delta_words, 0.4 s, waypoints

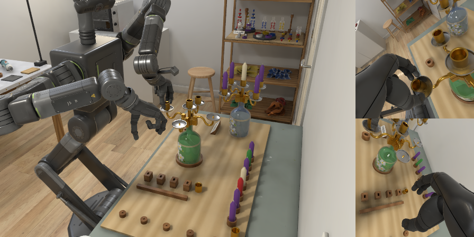R -107 517 858, 0 100 0, 87 0 49, 64, tips 15 7 125, 24 86 126, 6 86 126, -10 41 66, -21 39 60. L -57 543 1134, 6 100 -3, -35 -1 -94, 36, tips 15 -21 125, 23 -72 125, 6 -73 125, -10 -40 66, -22 -39 60. Base. Camera 1571, -1 48 88, 100 2 0

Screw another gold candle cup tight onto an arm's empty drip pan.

R right 0 open 1t500500500i500500500m500500500r500500500l500500500 L right 1 near 1 tipaway 1 cw 1 close 12t500493500i500506500m500506500r500499499l500500500 B500500500
